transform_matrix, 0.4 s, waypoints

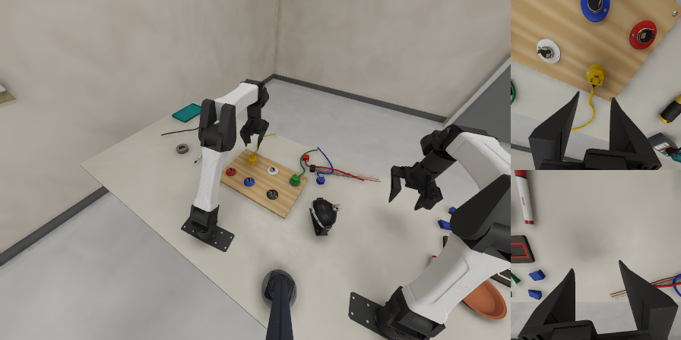R 398 -297 117, -2 -2 -100, -2 100 -2, 75. L 452 303 109, 6 0 -100, -12 99 -1, 54. Camera -90 33 642, 59 28 -76, 42 -91 0
right matrix: -0.999 -0.022 -0.023 0.398 -0.021 1.000 -0.017 -0.297 0.023 -0.017 -1.000 0.117; gripper: 0.075
left matrix: -0.991 -0.116 0.061 0.452 -0.116 0.993 -0.001 0.303 -0.061 -0.008 -0.998 0.109; gripper: 0.054

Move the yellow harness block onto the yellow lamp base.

done
